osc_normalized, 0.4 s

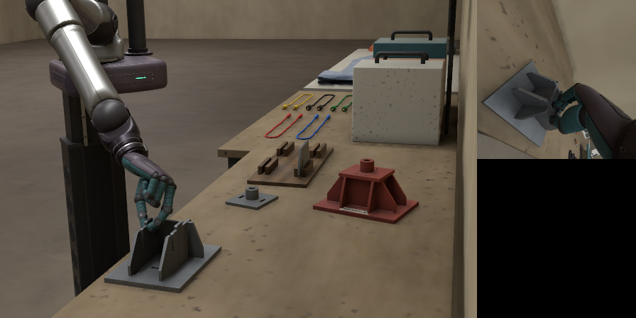R 772 -109 81, 41 -35 -84, 69 72 4, 1, tips 15 37 124, 24 53 126, 7 53 126, -10 43 56, -22 42 51. Base. Camera 1930 -482 521, -87 42 -26, 44 90 -2

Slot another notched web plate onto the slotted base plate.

[-0.001, 0.000, -0.039, 0.000, 0.000, 0.000, 0.99, 0.000, 0.000, 0.000, 0.000, 0.000, 0.000, 0.000, 0.000, 0.000, 0.000, 0.000, 0.000, 0.000, 0.000, 0.000, 0.000, 0.000, 0.000]
